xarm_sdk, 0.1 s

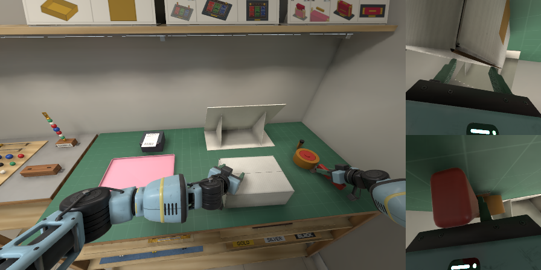R 574 -626 25, 77 14 -62, -19 98 -1, 22. L 522 -152 119, 72 -53 -45, 59 81 -1, 75. Base. Camera 134 -5 627, 78 -4 -62, -6 -100 0
right.set_servo_cartesian([573.6, -626.2, 25.3, -179.5, 51.5, -168.8])
right.set_gripper_position(170)
left.set_servo_cartesian([522.1, -151.6, 118.7, -179.0, 63.1, 144.6])
left.set_gripper_position(579)
base.move(0.0, 0.0, 0.0)

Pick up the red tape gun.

right.set_servo_cartesian([573.6, -625.2, 57.3, -177.7, 51.7, -166.4])
right.set_gripper_position(1)
left.set_servo_cartesian([521.0, -150.9, 111.6, -178.1, 62.1, 145.6])
base.move(0.0, 0.1, 0.0)
